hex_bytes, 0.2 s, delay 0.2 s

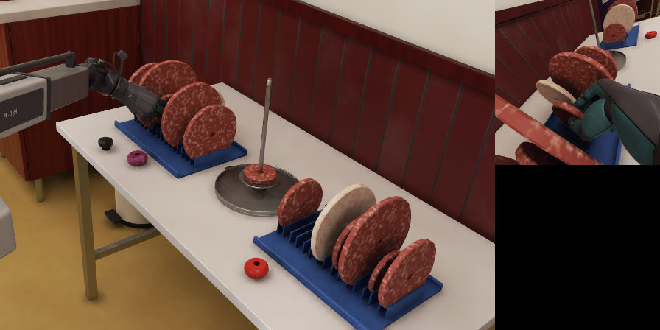R -197 759 1574, 43 55 72, 78 17 -60, 10, tips 16 37 121, 24 62 122, 5 61 123, -8 29 66, -17 31 57. Base. Camera 886, 4 52 86, 100 -7 0

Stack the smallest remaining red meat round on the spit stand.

8E68275CB89386091DFFF800800800800800800800800800800800800800800800800800800
